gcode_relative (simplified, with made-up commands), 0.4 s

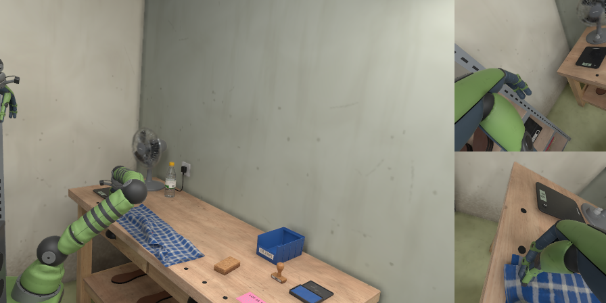R 535 -425 17, -7 -1 -100, 98 20 -7, 0, tips 14 34 146, 23 41 144, 6 42 143. L 361 20 508, 0 0 -100, -100 0 0, 118, tips 15 27 141, 23 -110 144, 6 -110 144. Camera -1447 -579 816, 95 -21 -21, -19 -98 10

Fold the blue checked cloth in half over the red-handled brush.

T1 G91 G1 X-4.9 Y-3.5 Z14.5 A-0.4 B0.0 C1.0 S0.2
T1 M100 (thumb) -0.3 1.3 0.0
